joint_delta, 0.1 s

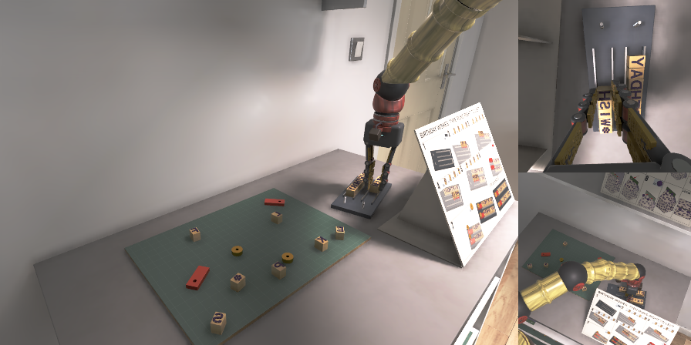R joints 43 47 22 62 0 49 42, 570 -498 51, 0 0 -100, 99 10 0, 23. Torso joints 244. Base. Camera 307 345 445, 59 -70 -40, -77 -64 -1

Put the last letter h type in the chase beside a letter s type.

R500506500496500498500496 B500500500
